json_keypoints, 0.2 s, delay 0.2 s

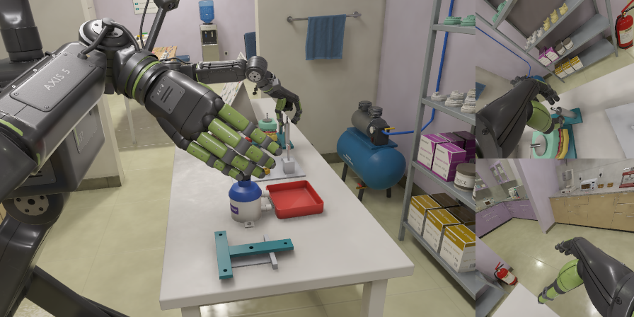R 418 -344 328, 73 18 -66, 24 -97 0, 96, tips 15 -12 123, 21 106 124, 4 106 125, -13 107 122, -28 104 102. L 653 370 99, 2 7 -100, -97 -25 -4, 32, tips 15 -23 124, 23 -71 125, 7 -71 126, -10 -40 66, -22 -39 59. Base. Camera 355 -784 497, 9 91 -41, 99 -13 -6
{"right": {"points": [330.2, -366.5, 406.9, 403.9, -288.1, 328.3, 432.2, -400.6, 328.2], "thumb": [15.0, -12.0, 123.1], "index": [21.1, 105.7, 124.2], "middle": [4.0, 106.4, 125.3], "ring": [-12.5, 106.7, 121.6], "little": [-28.1, 104.4, 102.2]}, "left": {"points": [651.0, 361.4, 219.1, 627.8, 363.9, 98.6, 678.5, 376.8, 100.4], "thumb": [15.4, -23.3, 124.3], "index": [23.4, -70.6, 125.0], "middle": [6.5, -70.6, 125.5], "ring": [-9.8, -39.9, 66.1], "little": [-21.5, -38.7, 59.2]}, "base": [0.0, 0.0, 0.000]}

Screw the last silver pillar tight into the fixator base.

{"right": {"points": [330.3, -366.7, 406.8, 404.1, -288.2, 328.3, 432.4, -400.7, 328.2], "thumb": [14.9, -12.0, 123.1], "index": [21.1, 105.6, 124.2], "ring": [-12.6, 106.7, 121.6]}, "left": {"points": [651.1, 361.3, 207.8, 628.2, 363.6, 87.2, 678.7, 376.5, 89.1], "thumb": [15.2, -22.8, 124.3], "index": [23.3, -70.6, 125.0], "middle": [6.5, -70.6, 125.6], "ring": [-9.9, -39.9, 66.1], "little": [-20.9, -39.0, 58.4]}, "base": [0.0, -0.1, 0.000]}
